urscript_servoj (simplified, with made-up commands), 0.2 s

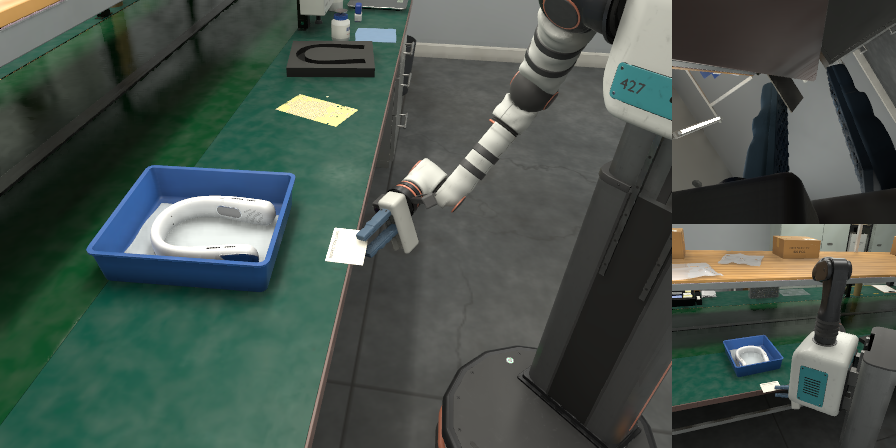R joints -33 25 70 -5 46 129, 321 -327 6, 96 24 -17, -22 22 -95, 30. Torso joints 782. Camera 810 281 640, -45 -65 -61, -82 57 0
servoj([-0.5720, 0.4355, 1.2219, -0.0825, 0.8099, 2.2562])
rq_move(175)
set_torso([0.782])

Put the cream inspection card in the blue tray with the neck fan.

servoj([-0.5707, 0.4357, 1.2207, -0.0823, 0.8084, 2.2571])
